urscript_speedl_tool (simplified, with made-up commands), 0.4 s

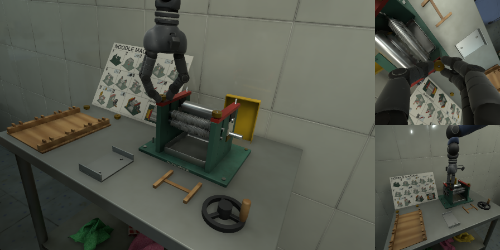R -51 194 621, -1 100 0, -95 -1 -31, 13, tips 0 -18 176, 15 17 178, -15 18 178. Camera 1193, 4 42 91, 100 -8 0

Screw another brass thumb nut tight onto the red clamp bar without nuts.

speedl(in_tool([0.006, 0.002, 0.000, 0.00, 0.00, 1.78]), a=5)
rq_move(255)
set_thumb([0.000, 0.000, 0.000])
set_index([0.000, 0.000, 0.000])
set_middle([0.000, 0.000, 0.000])
